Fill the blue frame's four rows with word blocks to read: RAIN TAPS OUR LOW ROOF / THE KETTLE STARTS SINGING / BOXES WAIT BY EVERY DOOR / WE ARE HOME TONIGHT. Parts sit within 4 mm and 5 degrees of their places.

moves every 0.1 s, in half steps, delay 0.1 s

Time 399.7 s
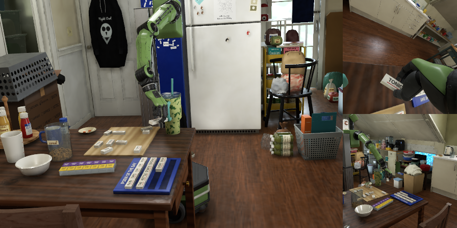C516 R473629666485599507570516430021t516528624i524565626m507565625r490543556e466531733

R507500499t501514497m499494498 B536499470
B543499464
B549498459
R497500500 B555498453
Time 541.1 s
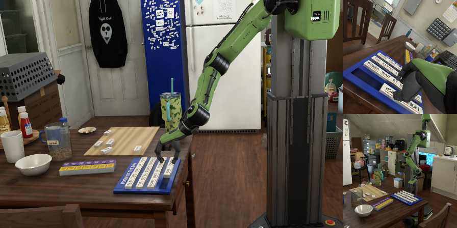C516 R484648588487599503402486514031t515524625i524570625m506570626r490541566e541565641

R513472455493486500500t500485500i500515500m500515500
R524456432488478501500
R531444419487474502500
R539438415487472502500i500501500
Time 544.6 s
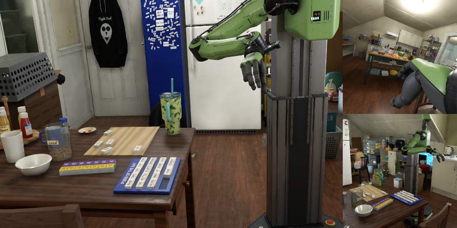C516 R564570540509585449448460425063t515508625i524585625m506585626r490541566e527547642

R502500499500498500500 B500500485
B500500476
R498500501500500500500 B500500468
B500500460
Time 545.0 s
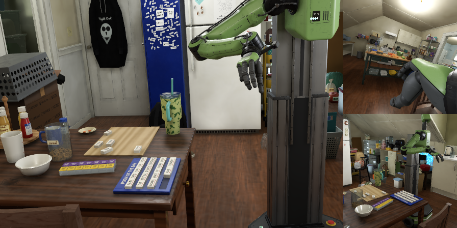C516 R559570543507585448445460427063t515508625i524585625m506585626r490541566e526546649

R498500501 B500500453
B500500446
B500500440
B500500434
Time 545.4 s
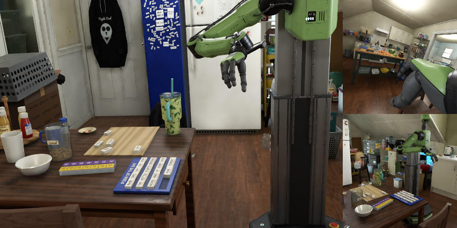C516 R546570554501585448436460434063t515508625i524585625m506585626r490541566e526546661

B500500428
R499498502 B500500424
B500500420
B500500417
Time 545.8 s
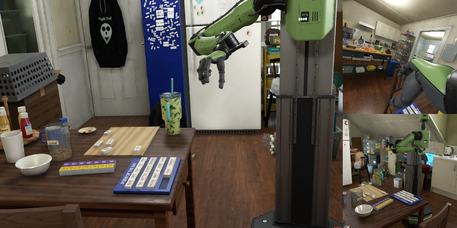C516 R528570575491585449425460448063t515508625i524585625m506585626r490541566e529545684

B500500414
B500500412
B500500411
B500500411
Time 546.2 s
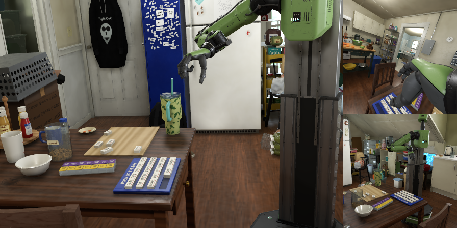C516 R512570605479585453414460467063t515508625i524585625m506585626r490541566e539545711

B500500412
B500500413
B500500415
B500500418
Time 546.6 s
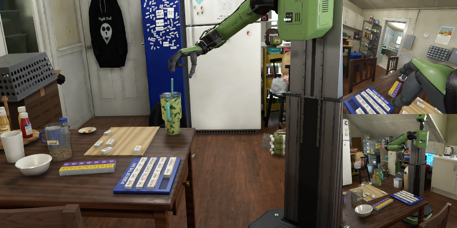C516 R503570639467585459409460490063t515508625i524585625m506585626r490541566e556545735

B500500422
B500500426
B500500431
R502500498 B500500437
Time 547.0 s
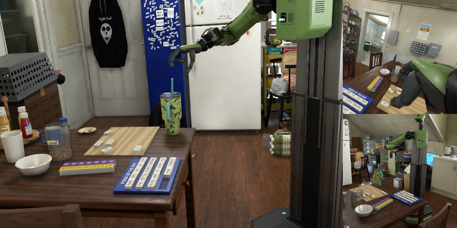C516 R503570671459585468409460510063t515508625i524585625m506585626r490541566e576545752

B500500444
B500500451
B500500458
R499500498 B500500465
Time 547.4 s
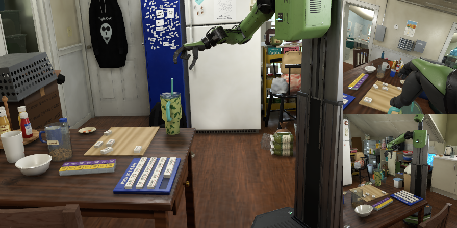C516 R508570694454585475412460525063t515508625i524585625m506585626r490541566e593545762

B500500473
R499500498 B500500481
B500500489
R499500498 B501500497
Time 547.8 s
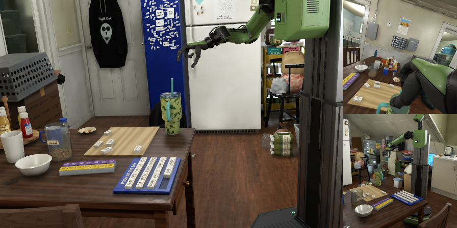C516 R511570705452585479414460533063t515508625i524585625m506585626r490541566e602546765

R499500498 B508500502
B519500504
B531500506
B540500509
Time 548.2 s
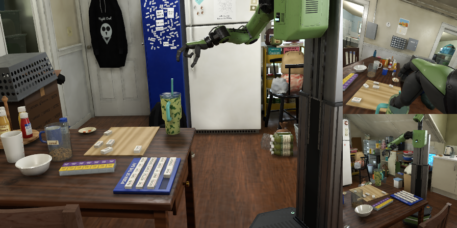C516 R509569704452585479415460533063t515508625i524585625m506585626r490541566e600547764

B549500511
B557500511
B564500512
B568501514
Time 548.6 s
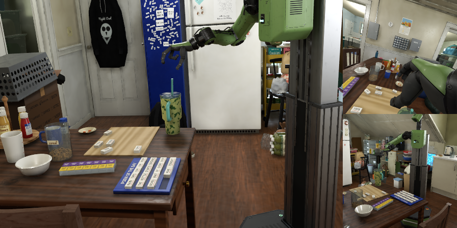C516 R489569696453585478414460531063t515508625i524585625m506585626r490541566e579547758

B571501515
B572501514
B571501512
B568501512
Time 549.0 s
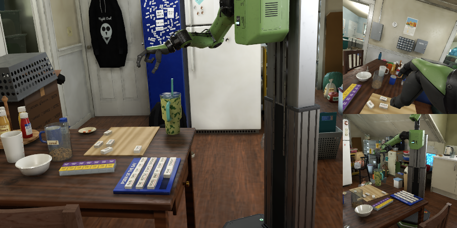C516 R459570682454585476412460528063t515508625i524585625m506585626r490541566e547547748

B564501511
B558500510
B551500509
B543500508
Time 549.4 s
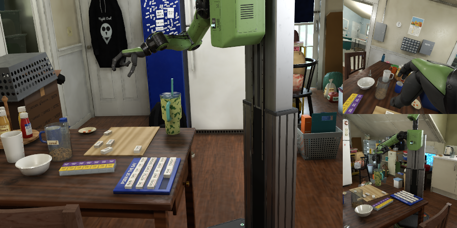C516 R433570669455585475412460525063t515508625i524585625m506585626r490541566e518546738

B533500508
B522500505
B511500502
hold
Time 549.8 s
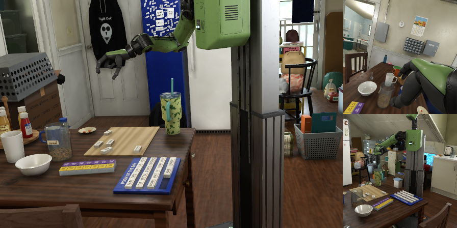C516 R418570661455585474411460523063t515508625i524585625m506585626r490541566e503546732

hold
hold
hold
hold
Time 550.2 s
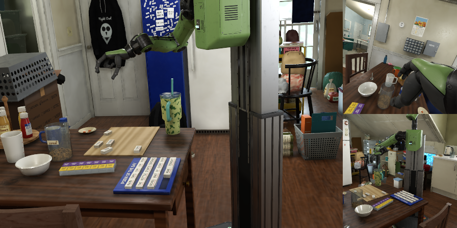C516 R419570661455585474411460523063t515508625i524585625m506585626r490541566e502546731

B500500501
B500500507
B500500518
B500500530
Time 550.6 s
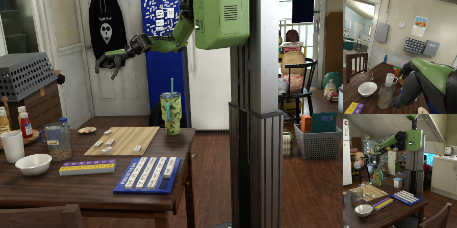C516 R418570661455585473411460522063t515508625i524585625m506585626r490541566e501546731

B499500541
R499502496 B499500550
B499500559
R502500498 B499500567
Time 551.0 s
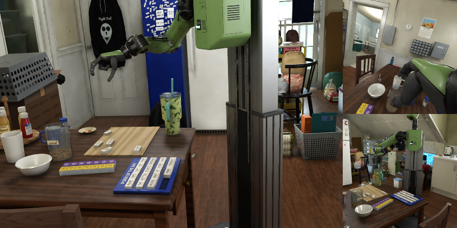C516 R416570646458585469409460513063t515508625i524585625m506585626r490541566e491547725

B499500574
B499500578
R500500498 B499500582
B499500584
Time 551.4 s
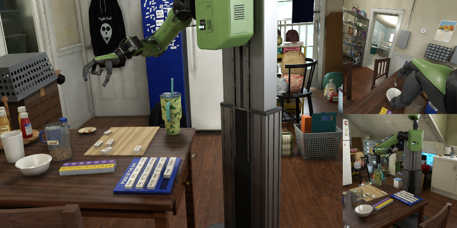C516 R415570618465585461408460494063t515508625i524585625m506585626r490541566e474548710

B499500585
B499500584
B499500581
B499500577
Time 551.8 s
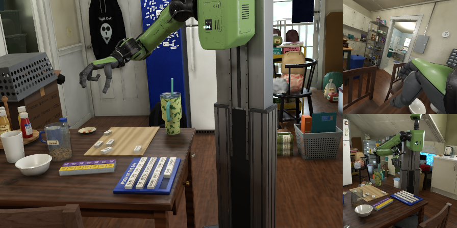C516 R422570585476585454412460473063t515508625i524585625m506585626r490541566e457548688

B500500571
B500500564
B499500555
R500498500 B499500546
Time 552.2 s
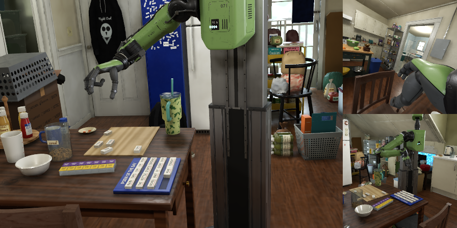C516 R435570556487585450421460454063t515508625i524585625m506585626r490541566e445548663

B499500536
R501498503 B500500525
R499500502 B500500513
hold
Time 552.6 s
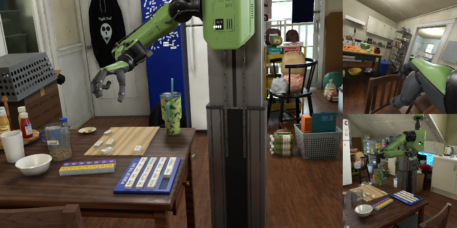C516 R442570546491585449425460447063t515508625i524585625m506585626r490541566e443548655

hold
hold
hold
hold
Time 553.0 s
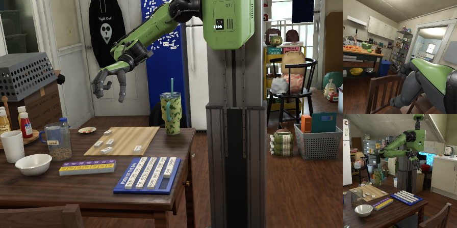C516 R443570545492585448426460446063t515508625i524585625m506585626r490541566e442547654

hold
R490524501503498499500
R479550503507496497500
R467576510509494497500
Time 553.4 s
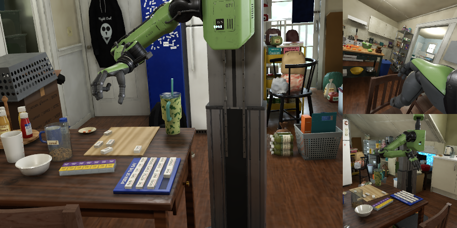C516 R442573546492586450426461445063t515508625i524585625m506585626r490541566e442547655

R460590517511492495500
R458596527512490496500
R457594536512492496500
R459590545512492496500
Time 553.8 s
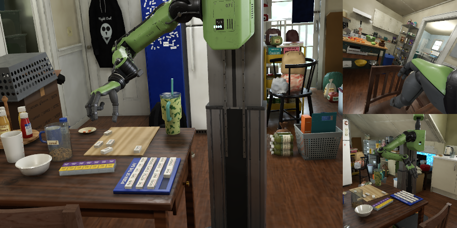C516 R434591550498590456429468438063t515508625i524585625m506585626r490541566e443545659

R461588551511492495500
R463584557511492495500
R463582564511494495500
R465576571512494496500
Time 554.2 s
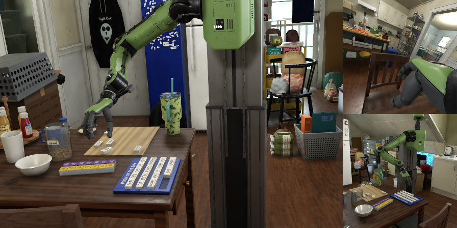C516 R426609561503593463431476432063t515508625i524585625m506585626r490541566e444542663

R468572575512494496500
R469566580511494495500
R470562586511494495500
R472558589511494495500
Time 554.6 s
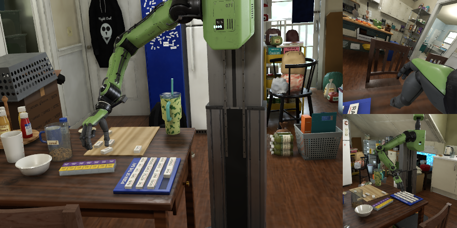C516 R418626579509596472434484427063t515508625i524585625m506585626r490541566e445540668

R473552592512494496500
R475546596512494496500
R477540597509494497500
R477536600509496497500
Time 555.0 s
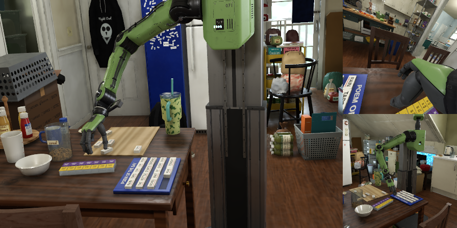C516 R414635596512597479437491423063t515508625i524585625m506585626r490541566e446538670

R480532604509496497500
R481526605511496498500
R483520606511496498500
R486516605511496498500
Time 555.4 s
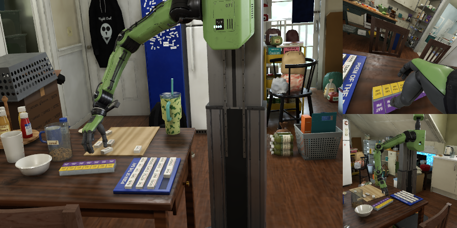C516 R409641618515598486439498421063t515508625i524585625m506585626r490541566e447537673

R489512608511498498500
R489510608510498499500
R491508609509498501500
R495510609511498502500
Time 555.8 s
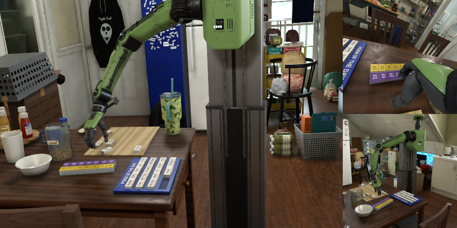C516 R407643640516598493441504420063t515508625i524585625m506585626r490541566e449535676

R498512604511500505500
R503522579512504508500
R508530550509506511500
R505524522
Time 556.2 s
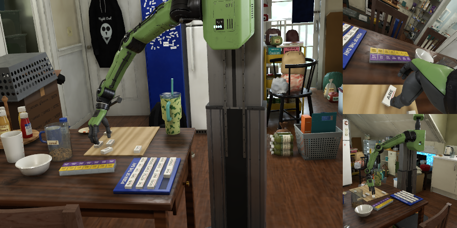C516 R406647659512599500439507421063t515508625i524585625m506585626r490541566e453538679

R503510507
hold
hold
R509516494501500506500
R517534489501498510500
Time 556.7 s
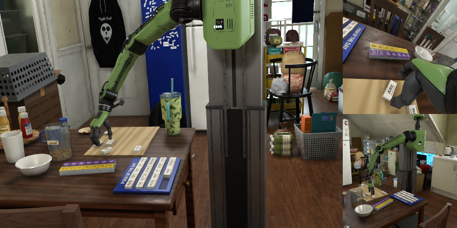C516 R407649661510600501438507421063t515508625i524585625m506585626r490541566e456541680

R514538490498500511500
R507532497498500511500
R503526499499500509500
R501522498500500507500
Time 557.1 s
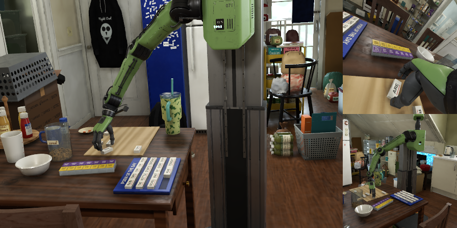C516 R409656660503600500438502421063t515508625i524585625m506585626r490541566e460548679

R500514500499500504500
R500508500501500503500
R502504501
R500502500
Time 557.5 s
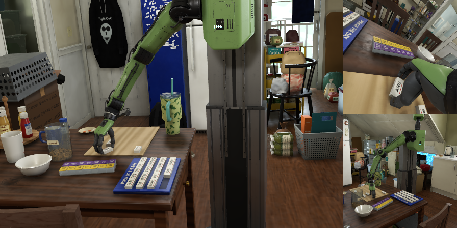C516 R409659660499600500439500421063t515508625i524585625m506585626r490541566e462552677

hold
hold
Rt500504500i500496500m500496500
Rt500505500i500495500m500495500
Ri500495500m500495500
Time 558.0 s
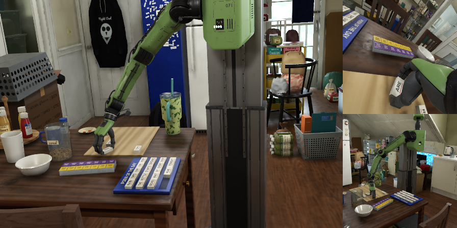C516 R409660660499600501438500421061t515509625i524584626m506584626r490541566e462552677

Rt500504500i500495500m500494500
Rt500499500i500495500
Rt500503500i500499500m500499500
Rt500509499i499498500m500498499r500500498
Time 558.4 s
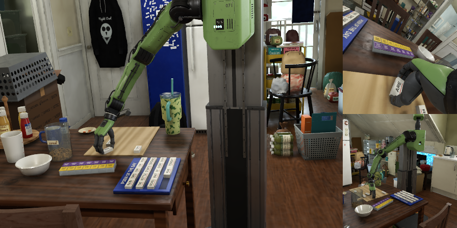C516 R409660660499600501438500421053t515511625i524579626m506579626r490541566e462552677

Rt500515498i499497499m500496498r500500497
Ri499495499m500494498r500500497
R500494500t501514498i500492499m500492498r500500497
R500488500499500497500t501513499r500500497
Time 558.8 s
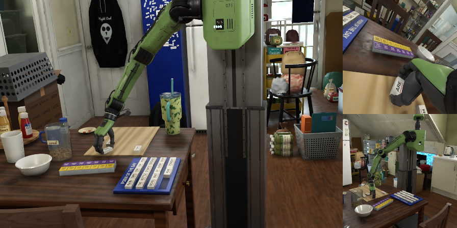C516 R409660660499600501438500421052t515513624i523580625m506580625r490541563e462552677

R500478500500500493500r500500497
R500470500502500489500r500500497
R498456499503500485500
R497448498504500483500r500501497
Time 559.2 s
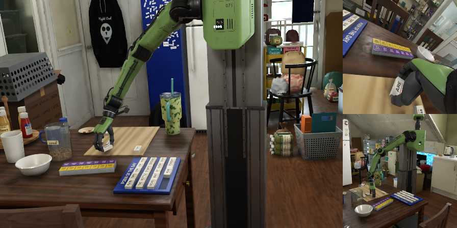C516 R409656660503600501439503421051t515513624i524579625m507579625r490541559e460547679

R497450498504498483500
R498456499503496485500
R500466500502496487500r500501499
R500476500501496491500
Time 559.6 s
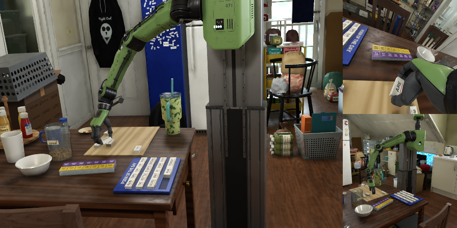C516 R409646660515599504440512421051t515513624i524579625m507579625r490542556e453535680

R500488500501498496500
hold
hold
hold
R502504497501508498500
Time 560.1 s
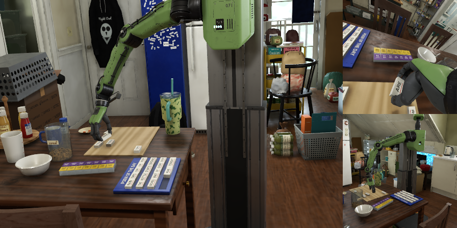C516 R409643660519598504442515420051t515513624i524579625m507579625r490542556e450532680

R504510493504518498500
R507514490507528497500
R507516490507536497500
R507516490507538497500
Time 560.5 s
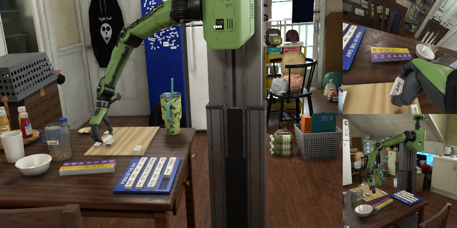C516 R409645659521598505434517427051t515513624i524579625m507579625r490542556e450532680

R509514489507538500500
R511512491507538500500
R510510492506538502500
R509508494503538502500
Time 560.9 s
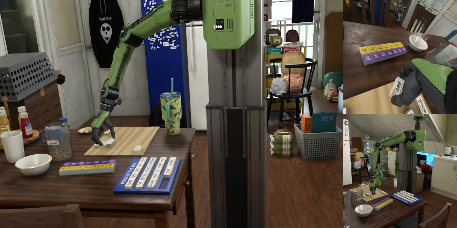C516 R411648656523597503417521448051t515513624i524579625m507579625r490542556e451531680

R511506495503538502500t502514498m499493499r500501500
R512504496504538505500
R512502496504538505500
R511500498503538507500
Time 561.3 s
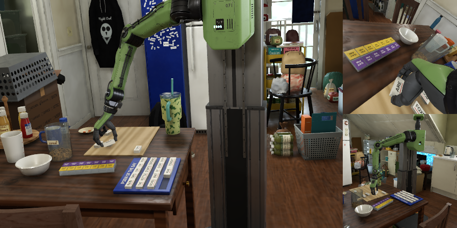C516 R413649655521598500405520477051t516513624i524579625m506579625r490543556e452532682

R513498499503538507500
R513496502502538508500
R514494504502538508500
R516494505502536508500
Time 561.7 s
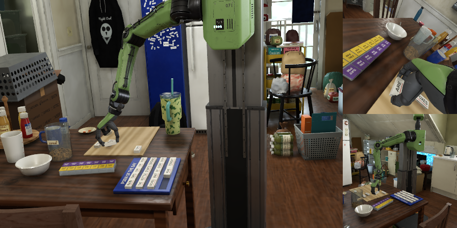C516 R415649655516599497401516501051t516513624i524579625m506579625r490543556e453532682

R516492508502536511500
R515490510502536511500
R516490513501536513500
R520492518501536513500
